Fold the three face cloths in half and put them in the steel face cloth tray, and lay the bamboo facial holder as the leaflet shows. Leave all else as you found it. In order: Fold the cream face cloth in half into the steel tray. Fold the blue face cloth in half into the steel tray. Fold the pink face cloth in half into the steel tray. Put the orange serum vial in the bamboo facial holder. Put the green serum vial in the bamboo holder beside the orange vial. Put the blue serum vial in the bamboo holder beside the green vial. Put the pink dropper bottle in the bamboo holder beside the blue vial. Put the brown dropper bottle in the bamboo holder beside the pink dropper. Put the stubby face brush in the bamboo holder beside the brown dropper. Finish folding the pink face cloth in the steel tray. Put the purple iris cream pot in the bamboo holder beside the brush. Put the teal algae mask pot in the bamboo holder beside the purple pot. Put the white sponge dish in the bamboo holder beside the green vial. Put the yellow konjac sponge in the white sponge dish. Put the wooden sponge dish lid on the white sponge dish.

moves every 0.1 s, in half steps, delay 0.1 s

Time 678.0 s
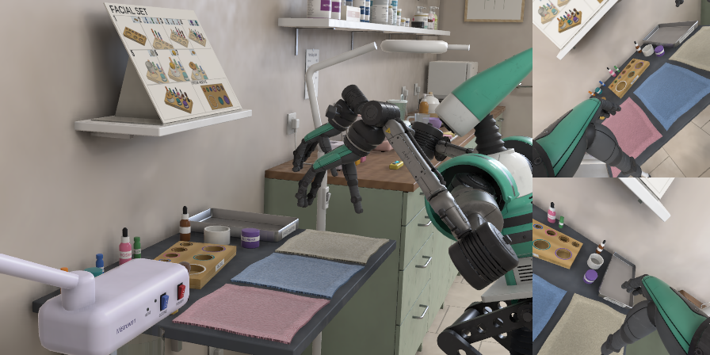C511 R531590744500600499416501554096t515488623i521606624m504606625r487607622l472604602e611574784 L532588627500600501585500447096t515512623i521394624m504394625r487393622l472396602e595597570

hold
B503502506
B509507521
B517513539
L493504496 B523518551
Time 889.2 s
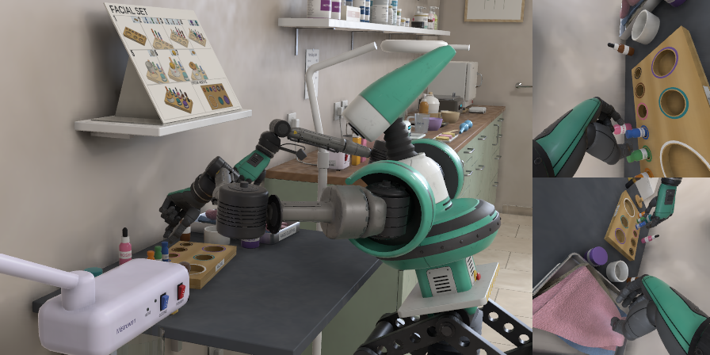C511 R484617775480590538440519423026t515526624i521568625m504567625r487567622l473570609e586588788 L441624690448583480537501407019t515477624i515429625m507457574r490460566l479461560e486584593

L488480501495508509500
L482482500495510511500
L479486501495512513500
L477488502495512513500
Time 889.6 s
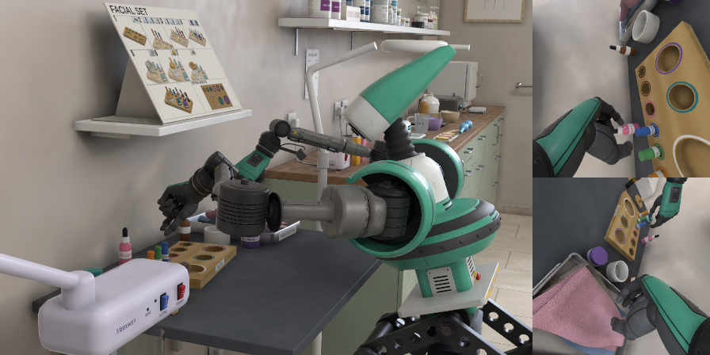C511 R484617775480590538440519423026t515526624i521568625m504567625r487567622l473570609e586588788 L438619691441579481531500405019t515477624i515429625m507457574r490460566l479461560e486583593

L474494503495512513500
L470498505496514512500
L465506507497514510500e500500500
L464508509499514511500e499502502
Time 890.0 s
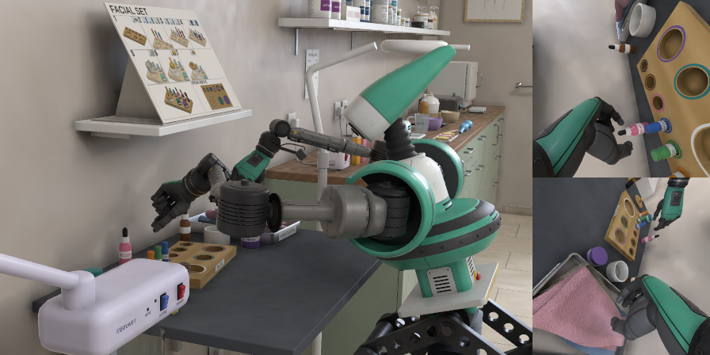C511 R484617775480590538440519423026t515526624i521568625m504567625r487567622l473570609e586588788 L431618692433572485521500402019t515477624i515429625m507457574r490460566l479461560e486583593

L465510511499514511500e498506504
L465514511498512508500e497508510
L466514510499510506500
L470514507499508506500
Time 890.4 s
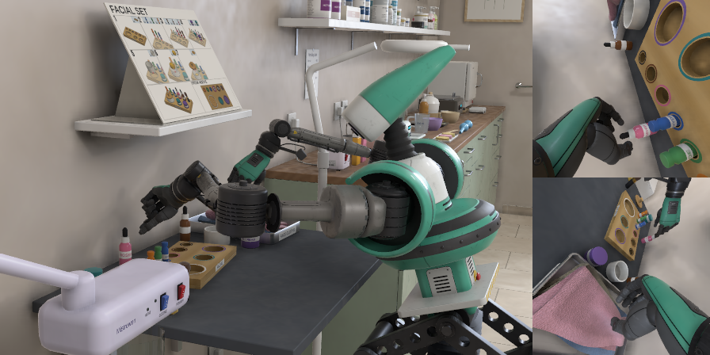C511 R484617775480590538440519423026t515526624i521568625m504567625r487567622l473570609e586588788 L423620694427568491512499401019t515477624i515429625m507457574r490460566l479461560e486584594

L472518502
L473518500501504503500
L476518499
L480518499
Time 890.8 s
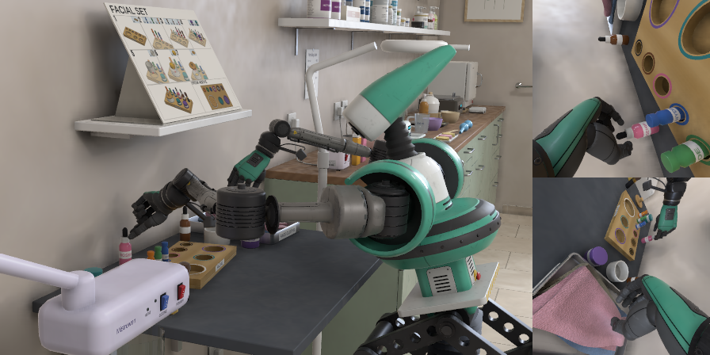C511 R484617775480590538440519423026t515526624i521568625m504567625r487567622l473570609e586588788 L417624695425566493509500400019t515477624i515429625m507457574r490460566l479461560e485586596

L483516498
L486512497
L492506498
hold
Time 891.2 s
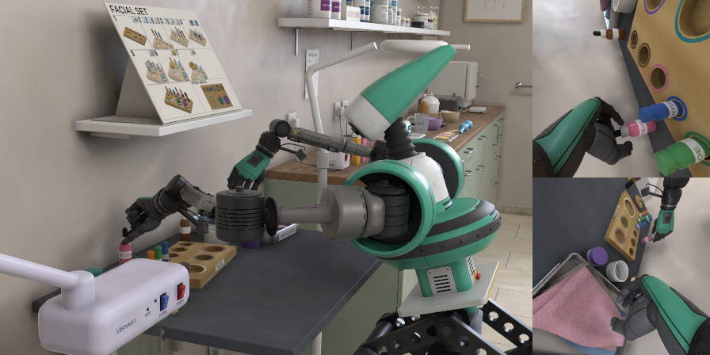C511 R484617775480590538440519423026t515526624i521568625m504567625r487567622l473570609e586588788 L414627695425566493509500400019t515477624i515429625m507457574r490460566l479461560e485587597

hold
L503498504i500501500
L504498506t500496500i500505500
hold
Lt500496500i500505500
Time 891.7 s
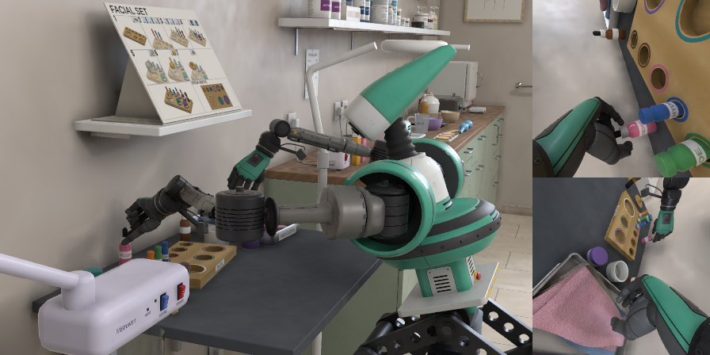C511 R484617775480590538440519423026t515526624i521568625m504567625r487567622l473570609e586588788 L414627695425566493509500400018t515476624i515430625m507457574r490460566l479461560e485587598

Lt500497500i500505500
Lt500497500i500505500
Lt499497500i500506500
Lt499497500i500506500
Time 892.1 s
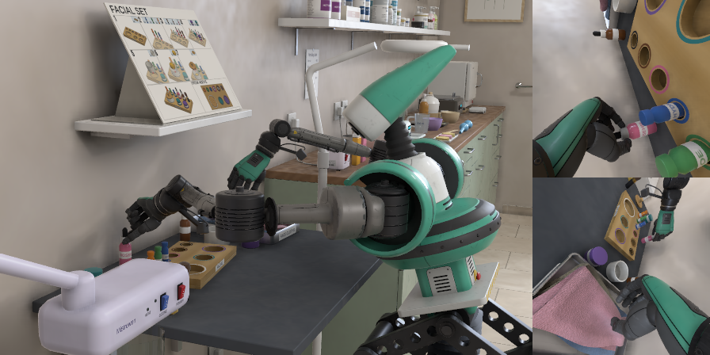C511 R484617775480590538440519423026t515526624i521568625m504567625r487567622l473570609e586588788 L414627696425566493509500400010t515471624i515437626m507457574r490460566l479461560e485587598

Lt500499500i500503499
L500500500t501492498i501508497m500500498r500499498l500500499
Lt502486496i502512495m500500497r500500497l501500497
Lt502484495i502514495m500500497r500500497
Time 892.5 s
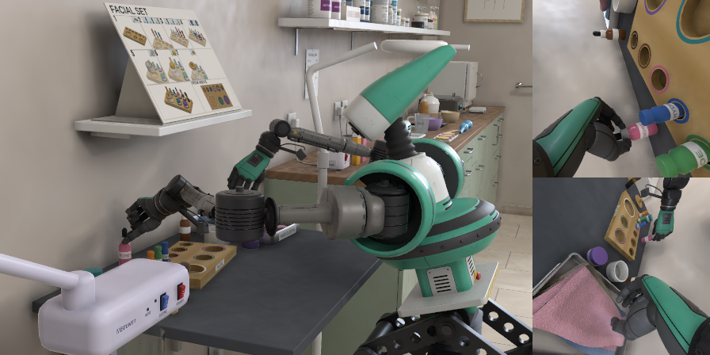C511 R484617775480590538440519423026t515526624i521568625m504567625r487567622l473570609e586588788 L414627696425566493509500400008t515471624i516440625m507456574r490460565l479461559e485587598

Lt502484495i503514495m500500497r500500497l501499497
Lt502484495i503515495m500500497r500500497
Lm500500497r500500497l500500498
Lm500500497r500500497l500500498
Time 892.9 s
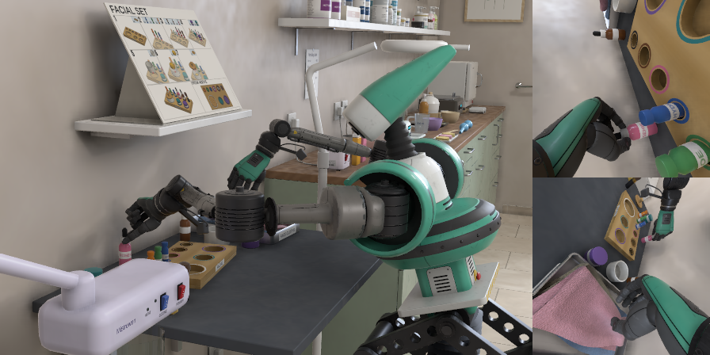C511 R484617775480590538440519423026t515526624i521568625m504567625r487567622l473570609e586588788 L414627696425566493509500400007t515470624i516440625m507456570r490460562l479461556e485587598

L500498500t502484495i502516494m500500497l500500498
L503492499m500500497r500499497l500499498
L504484500m500500497l500499498
L506476501
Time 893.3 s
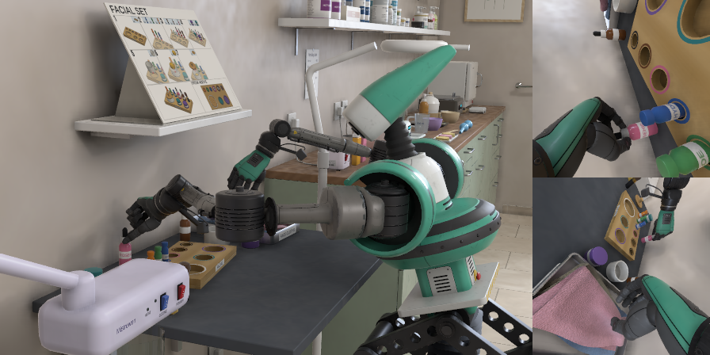C511 R484617775480590538440519423026t515526624i521568625m504567625r487567622l473570609e586588788 L414627696425566493509500400006t516469624i517440625m507456566r490460558l479460553e485587598

L506474501t502483495m500499498r499499499l500499499
L508472502
L510472503500498500500
L513474505r500498499l500499499
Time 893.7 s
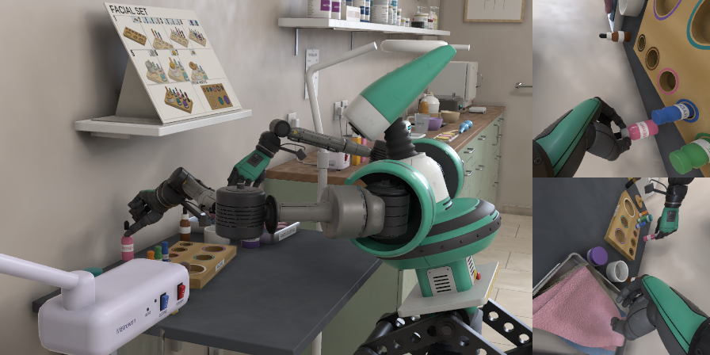C511 R484617775480590538440519423026t515526624i521568625m504567625r487567622l473570609e586588788 L415622696425566493508500400007t516469624i517440625m507455563r490458556l478459551e485585598

L521478508500496500500e499482506
L526484511500494500500e499486506
L529488513500492500500
L533488515500492500500
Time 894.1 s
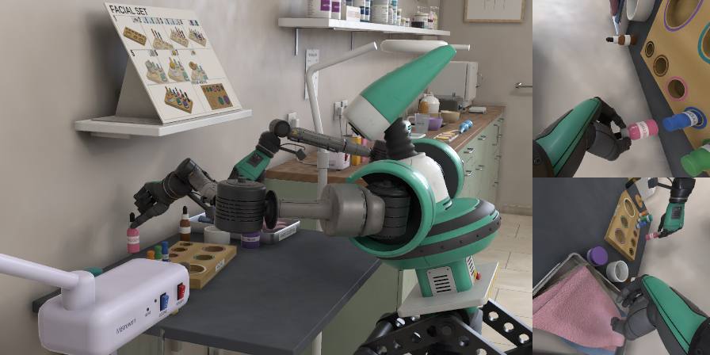C511 R484617775480590538440519423026t515526624i521568625m504567625r487567622l473570609e586588788 L419617697425566491511500401007t516469624i517440625m507455563r490457556l478458551e485583598

L535488515500492500500
L536490514500492500500
L536494514500492500500
L535496511500492500500
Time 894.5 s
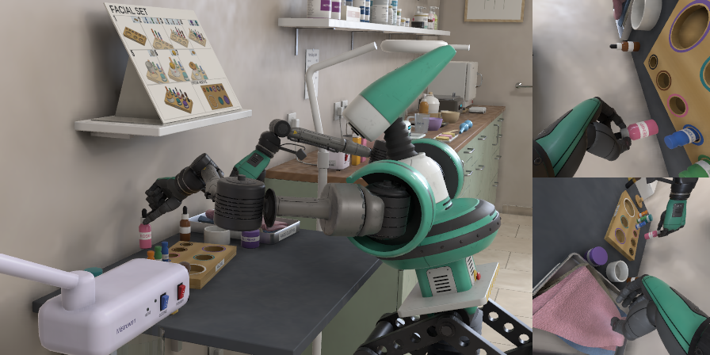C511 R484617775480590538440519423026t515526624i521568625m504567625r487567622l473570609e586588788 L425616700426566487516500401007t516469624i517440625m507455563r490457556l478458551e484582601

L535500506500492500500
L536502505500492500500
L533504506500490500500
L531506505500492500500
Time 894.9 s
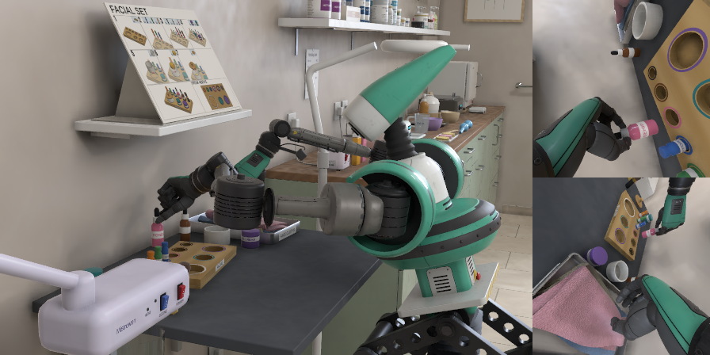C511 R484617775480590538440519423026t515526624i521568625m504567625r487567622l473570609e586588788 L434615702427566483523500403007t516469624i517440625m507455563r490457556l478458551e484582603

L526506502500494500500
L522510500498494499500e499496506
L517512497e500496504
L513514497500498500500
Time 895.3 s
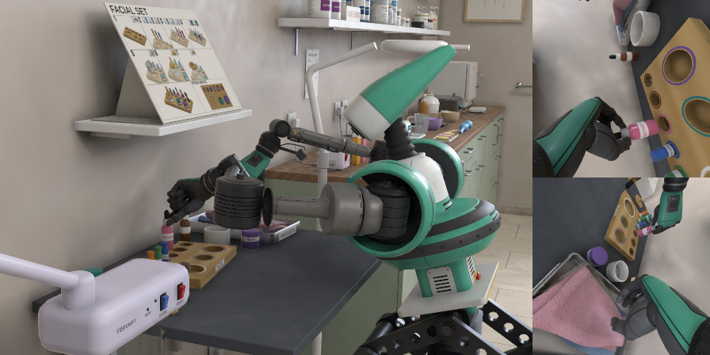C511 R484617775480590538440519423026t515526624i521568625m504567625r487567622l473570609e586588788 L439617702428566479528500404007t516469624i517440625m507455563r490457556l478458551e484582605

L509512496t503483495
L506508496
L503502499
hold
